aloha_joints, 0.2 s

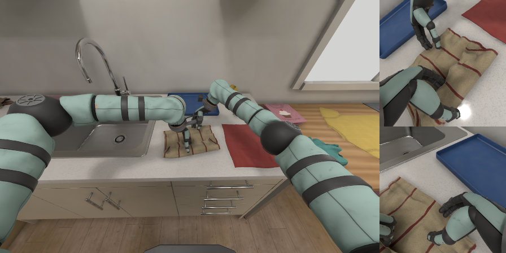R joints 86 22 -53 37 120 -96 46, 609 -30 938, -59 24 -77, 79 39 -48, 42, tips 12 12 105, 18 67 105, 3 67 105. L joints 98 41 -86 95 110 -79 104, 485 7 942, -45 -20 -87, -89 0 46, 56, tips 12 -6 105, 18 -75 106, 4 -73 105. Torso joints 234. Base. Head 0 35. Camera 154 0 1364, 73 0 -68, 0 -100 0
[1.708, 0.721, -1.493, 1.660, 1.921, -1.376, 1.815, 0.69, 0.012, -0.006, 0.105, 0.018, -0.075, 0.106, 0.004, -0.073, 0.105, 1.495, 0.378, -0.927, 0.643, 2.092, -1.673, 0.804, 0.52, 0.012, 0.012, 0.105, 0.018, 0.067, 0.105, 0.003, 0.067, 0.105, 0.234, 0.000, 0.000, 0.000, 0.000, 0.611]

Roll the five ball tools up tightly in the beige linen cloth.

[1.730, 0.715, -1.515, 1.697, 1.880, -1.384, 1.882, 0.76, 0.012, -0.002, 0.105, 0.018, -0.079, 0.105, 0.004, -0.077, 0.105, 1.496, 0.374, -0.927, 0.634, 2.093, -1.675, 0.801, 0.55, 0.012, 0.012, 0.105, 0.018, 0.067, 0.105, 0.003, 0.072, 0.106, 0.234, 0.000, 0.000, 0.000, 0.001, 0.611]
